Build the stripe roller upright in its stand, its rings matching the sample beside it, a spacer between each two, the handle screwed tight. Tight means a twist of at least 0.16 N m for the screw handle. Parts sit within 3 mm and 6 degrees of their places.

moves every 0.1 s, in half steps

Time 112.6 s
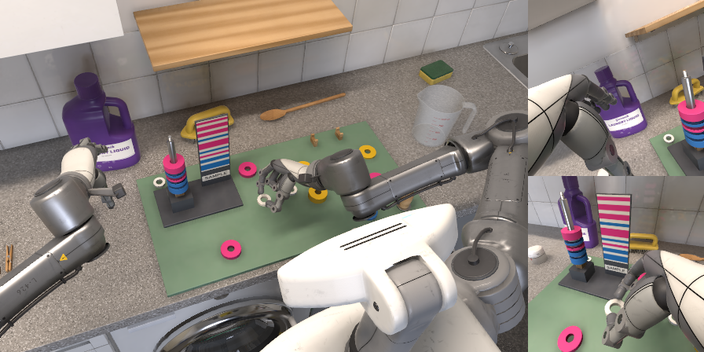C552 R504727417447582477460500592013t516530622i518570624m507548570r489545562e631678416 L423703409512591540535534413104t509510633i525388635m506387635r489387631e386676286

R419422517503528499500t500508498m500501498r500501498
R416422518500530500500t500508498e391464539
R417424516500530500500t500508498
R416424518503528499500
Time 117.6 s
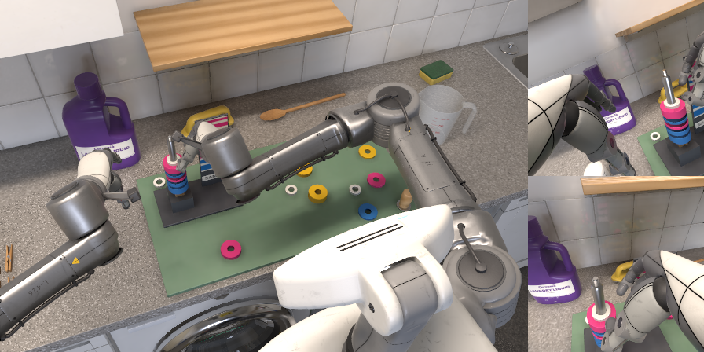C552 R462710433443581509515500599022t515524622i517578623m507547580r489543571e570670425 L433707409516591538533532411056t510499636i516401637m506453581r489457571e386679290

R601448510500482500500e618458516 L606532505494508493500i500503498
R607454521498476499500e634468506 L608532506494508493500t501498499i500504499
R607462530498472499500e642472494 L606532505494508493500t501495499i500507496
R608464533498470499500e650468482 L605532507493508490500t502491496i500509493
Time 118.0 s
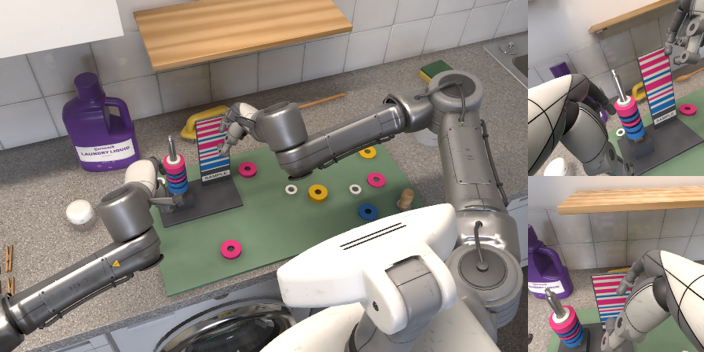C552 R483701437442582499498500600022t515524622i517578623m507547580r489543571e597663426 L455714410523591534529527408047t511494633i517408633m506453581r489457571e390690303

R606460532500470500500e642464470 L604528509495510491500t502490493i499505495
R607460530500470500500e637460458 L608528511495510491500t501495495i499504495
R607462530500470500500 L608528511494508493500t501496495i500503496
R606462532500470500500 L604526514494508493500t500496500i501504500m500500499e548538576
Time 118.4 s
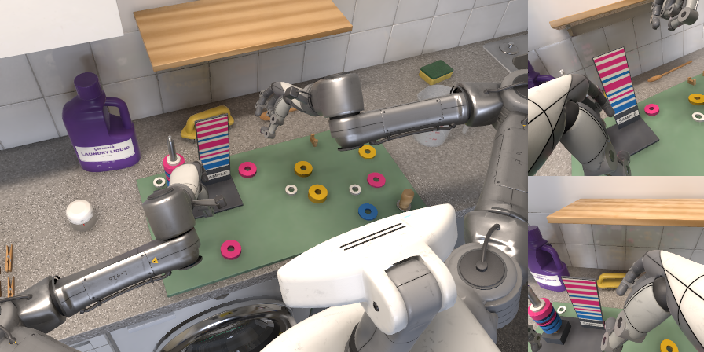C552 R505693443444582487476499597022t515524622i517578623m507547580r489543571e626654418 L478721413530591528525521405035t513485626i516415626m506453581r489457571e398699319

R595466529500474500500 L603528515495508491500t501488499i502511499m500500497r500500498e551536570
R574472521500480500500 L603528515495508491500t500499498i500500499m501500500r501500500
R545482512500488500500 L602526517493508490500t500498500i500503498m500500499r500500499
R518490504500494500500 L600526518495508491500t500494499i501507497m500500497r500499497
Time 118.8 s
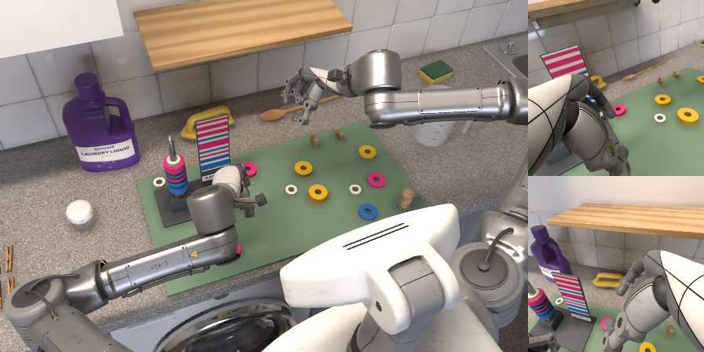C552 R519689447446582480464499593022t515524622i517578623m507547580r489543571e642648408 L501727416538590522520515403028t514481626i517419626m507453579r489457570e410707334

L600526518495508491500t500502500i500499500m500500501r500500501e565528559
R497498496 L602526519495508491500t499505499i499493501e568524556
L602524519495508491500t499507499e573524552
L602524517495508491500e574526546
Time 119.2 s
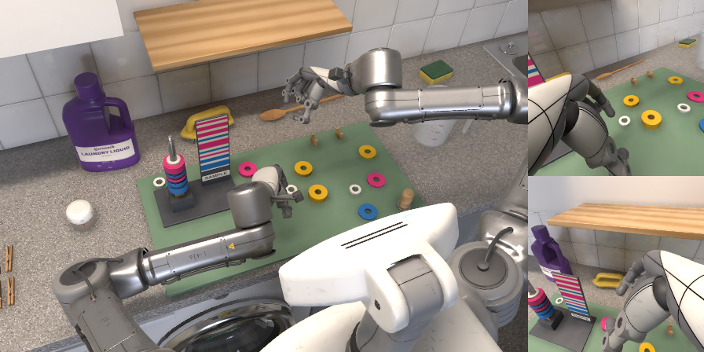C552 R519688447446582480464499593022t515524622i517578623m507547580r489543571e642647407 L523733421544588516515510402033t514483625i516415626m507453580r490457571e426713346

L602524519495508491500e575524542
L601524521497508492500e577522538
L601524521497508492500e578518537
L601524521495508491500e580516533
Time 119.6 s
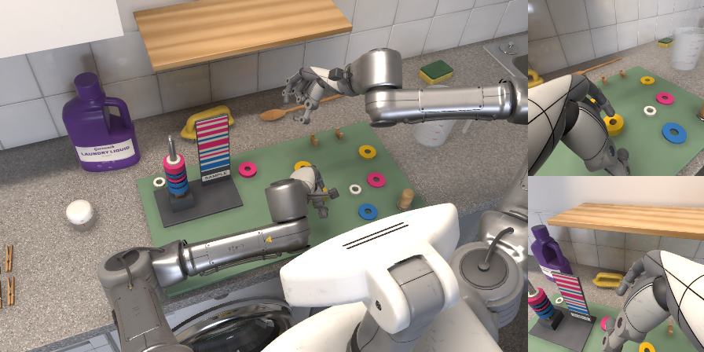C552 R519689447446582480464499593022t515524622i517578623m507547580r489543571e642648407 L545738425550586509509505401034t514484625i516415626m507453580r490457571e442717355

L603524522496508489500e582514527
L602524523496508489500e584512524
L596530521497506492500e584512519
L588542519497506492500e581516511
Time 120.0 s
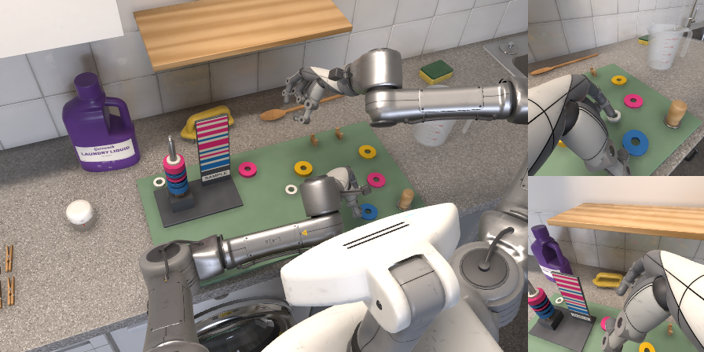C552 R519689447446582480464499593022t515524622i517578623m507547580r489543571e642647408 L567745430555584503504501400034t514484625i516415626m507453580r490457571e460719361

L565550513499504493500e562520500
L532552506500502496500
L506540501
hold
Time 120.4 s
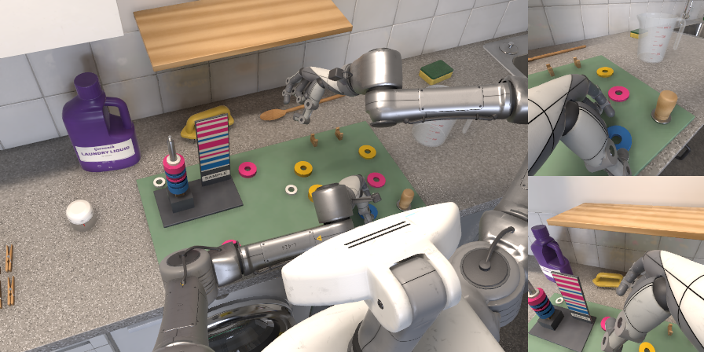C552 R519689447446582480464499593022t515524622i517578623m507547580r489543571e642647408 L574754431557582501502500400034t514484625i516415626m507453580r490457571e469723360

L496502498
hold
hold
hold
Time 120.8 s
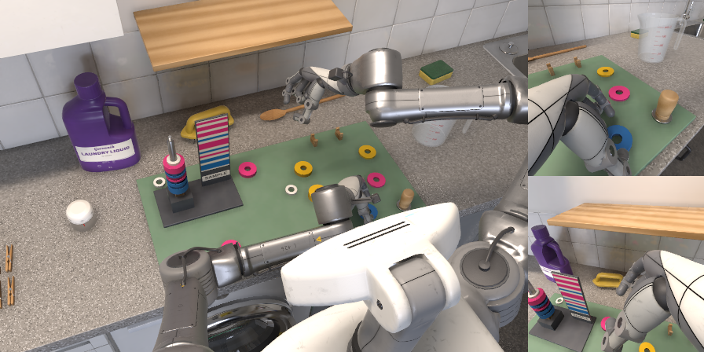C552 R519689447446582480464499593022t515524622i517578623m507547580r489543571e642647408 L574755431557582501502500400034t514484625i516415626m507453580r490457571e469724359

L497498496
L495498496
R496498494
hold
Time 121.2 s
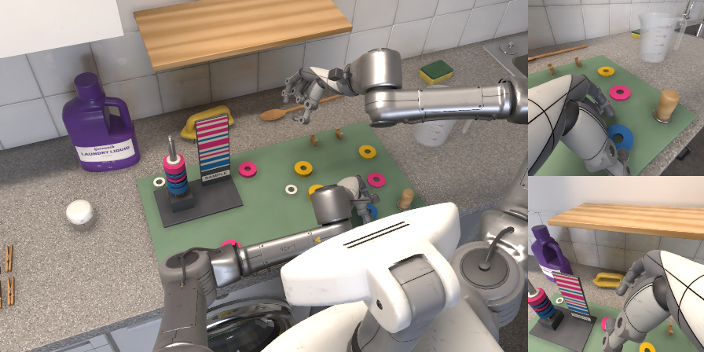C552 R519689447446582480464499593022t515524622i517578623m507547580r489543571e642647408 L574755431557582501502500400034t514484625i516415626m507453580r490457571e469724359

hold
L499500497
R499498497 L501514498
L503526499t500498498i500502498
R499498497 L503522499t501495497i500505497
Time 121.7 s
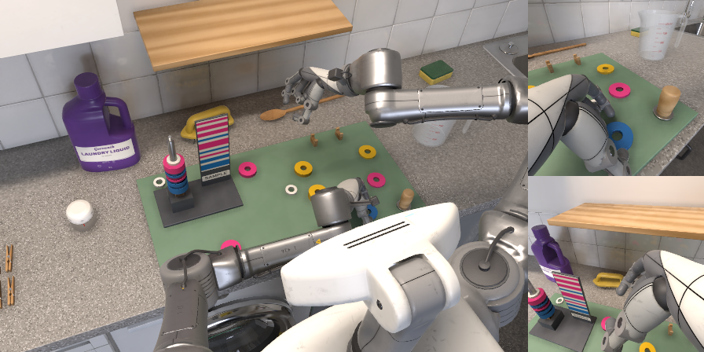C552 R519689447446582480464499593022t515524622i517578623m507547580r489543571e642647408 L574758431557582501502500400033t514483624i516415626m507453580r490457571e470726358

hold
L499500497i501504499
Lt500499500i501505500
Lt500498500
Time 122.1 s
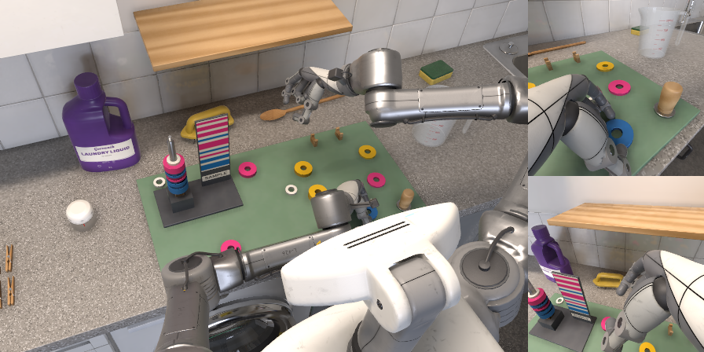C552 R519689447446582480464499593022t515524622i517578623m507547580r489543571e642647408 L574759432557582501502500400026t515479622i517421623m507453580r490457571e470726358

Li500505500
Lt499500500i500501499
Lt500497500i500504499m500500498r500500498
L500494496t500493499i501507498m500500496r500500497
L495472496t500493499r500500497
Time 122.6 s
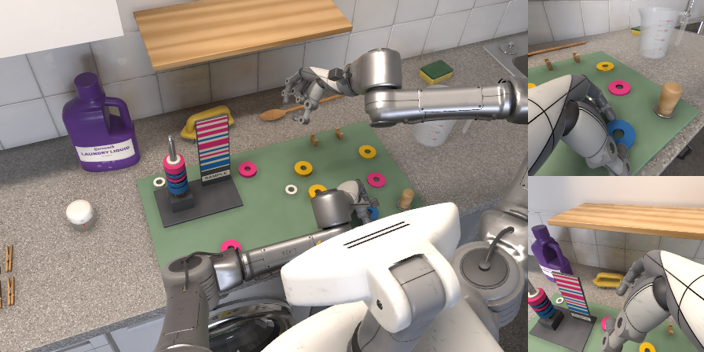C552 R519689447446582480464499593022t515524622i517578623m507547580r489543571e642647408 L574758431557582501502500400020t515476622i518427622m507453577r490457569e470726358

L484448497t500492499i501508498m500500497r500500497
L457434497t500493499i501506499m500500497r500500497e455466516
L431434496t500501501i500498502m500500504r500500504e431462510
L443456495t500499501i500500502
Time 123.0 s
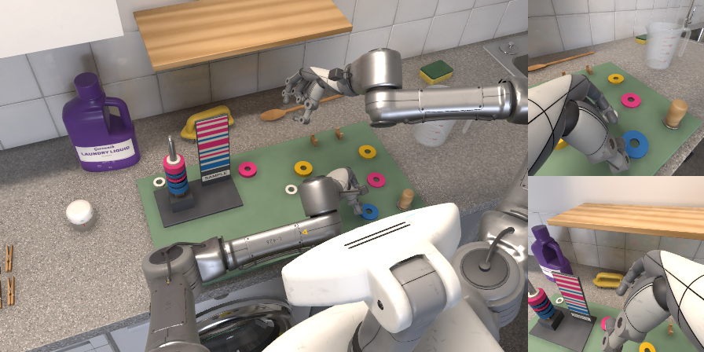C552 R519688447446582480464499593022t515524622i517578623m507547580r489543571e642648408 L564746431557582502502501400013t516471622i518431623m507453577r490457569e461721360

L475482497t501497501i500502502
hold
Lt501495500i500505500
Lt501495500i501505500
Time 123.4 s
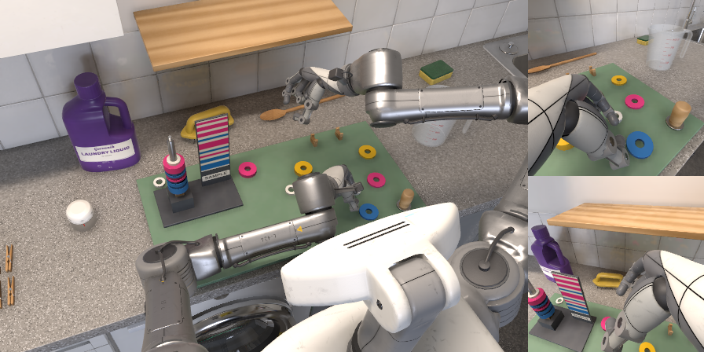C552 R519689447446582480464499593022t515524622i517578623m507547580r489543571e642647408 L564745431557582501502500400006t517467622i519435624m507453580r489457572e459719360

Lt501495500i501505500
Lt501495500i501505500
Lt501495500i500505500
Lt501495500i500505500
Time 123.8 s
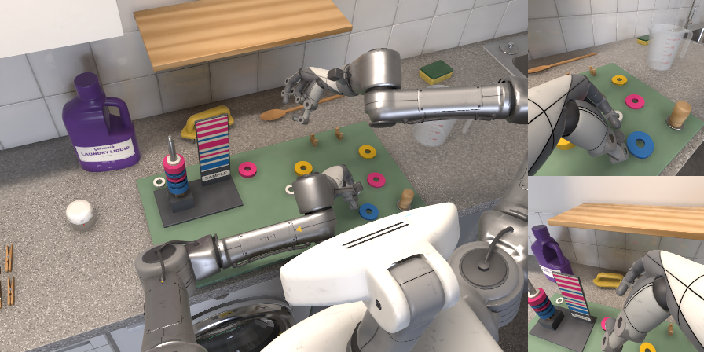C552 R519689447446582480464499593022t515524622i517578623m507547580r489543571e642647408 L563745431557582501502500400000t518460622i519441624m507453580r489457572e459719360

R504500497t500498500i500502500 L497498496t501495500i500504500
R519514498500494500500t499495500i499505500 L476494491t501495500
R540534499500488500500t498493502i499507502 L449488482t500499500i500502499
R563552498500482500500 L421482476t500496498i501506497m500500499r500500498
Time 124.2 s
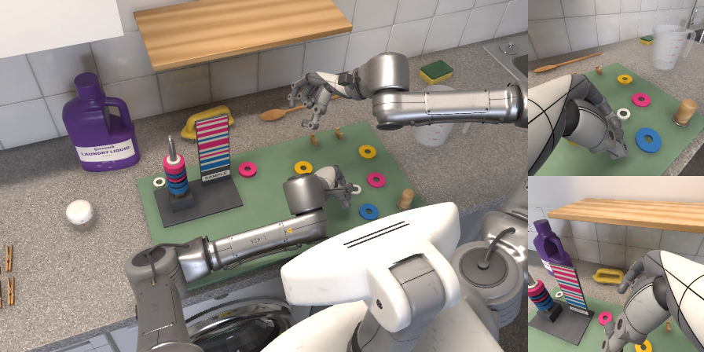C552 R525694447447582476458500591031t514518623i516584625m507547580r489543571e645648405 L556744429557582502502500400000t518457623i519443624m507453580r489457572e454720359

R576564498500478500500 L404478473t500497499i501505498m500500497r500500497e412486470
R583570497500476500500t500499501i500501501 L395476470t500497499m500500496r500500497e404478464
R585572498500476500500 L394478468t500497499r500500497e405476458
R584572495501476498500 L393478470m500500497r500499497e409476453
